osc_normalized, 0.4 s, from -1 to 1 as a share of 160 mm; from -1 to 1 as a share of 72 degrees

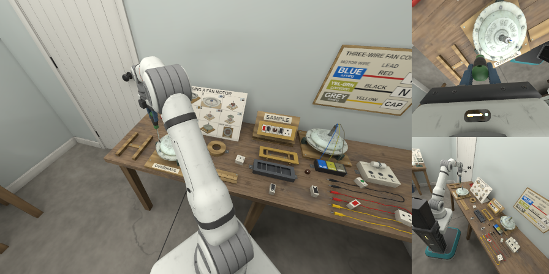R 693 -62 223, 0 0 -100, -98 -22 0, 31. Base. Head -35 43. Camera -9 103 706, 60 -42 -68, -57 -82 0

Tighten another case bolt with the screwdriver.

[-0.011, -0.005, -0.001, 0.005, 0.000, -0.667, 0.61, 0.000, 0.000, 0.000, 0.000, 0.000]
